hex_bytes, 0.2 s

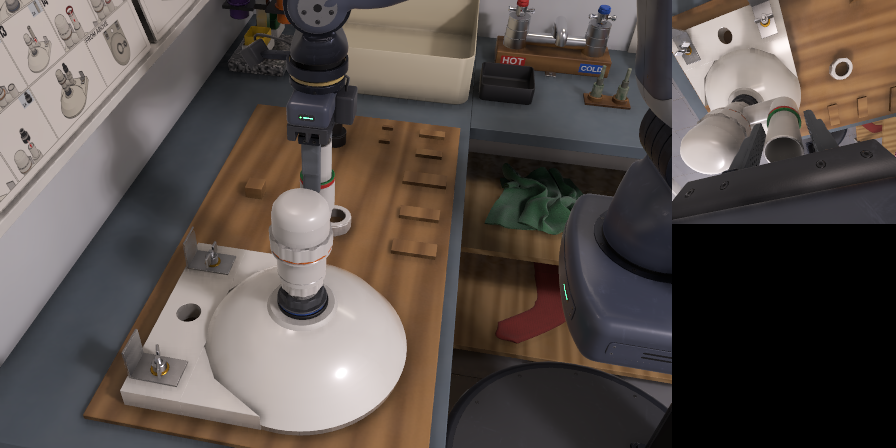R -14 490 682, 0 100 0, 19 0 98, 54. Base. Camera 1494, 1 65 76, 100 -2 0

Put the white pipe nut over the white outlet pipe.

8018006E3800800800834800800800
